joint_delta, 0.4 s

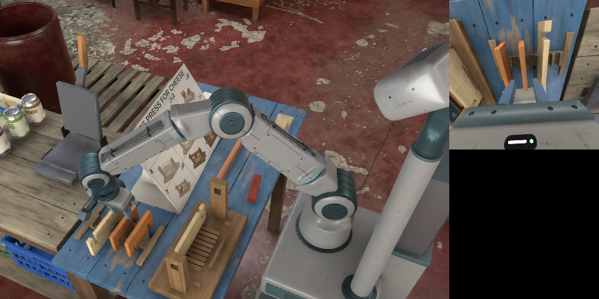R joints -17 42 18 78 -24 70 -50, 590 237 923, 0 -21 -98, 100 3 0, 36. Torso joints 459. Base. Camera 24 761 1888, 30 -64 -71, -91 -42 0

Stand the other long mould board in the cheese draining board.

R476592482346477566477500 B500500500
